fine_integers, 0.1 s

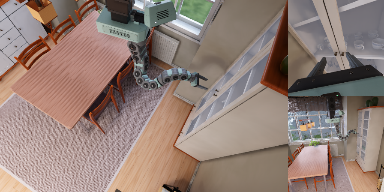R 738 -16 507, 90 16 -41, 15 -99 -6, 76. Base. Camera 348 -871 1763, -6 42 -91, 96 29 7
73805,-1583,50693,-25210,-1380,-16290,7586,0,0,0

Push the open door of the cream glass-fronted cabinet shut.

72856,-1554,50593,-25210,-1380,-16290,10986,-2,-9,-1
